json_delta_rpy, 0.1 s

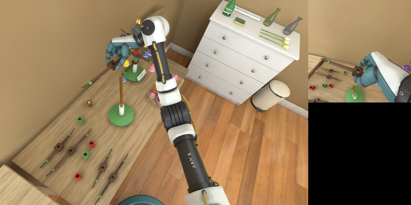R 550 -508 407, 4 54 -84, 100 -8 0, 17, tips 15 25 125, 15 69 125, 6 45 62, -10 43 56, -22 42 51. Base. Camera 242 -135 904, 14 -52 -84, -86 -49 16

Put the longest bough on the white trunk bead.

{"arm": {"position": {"x": -7.5, "y": -7.0, "z": 2.3}, "rotation": {"roll": -0.2, "pitch": -0.2, "yaw": 1.5}, "grip": 0.03}}
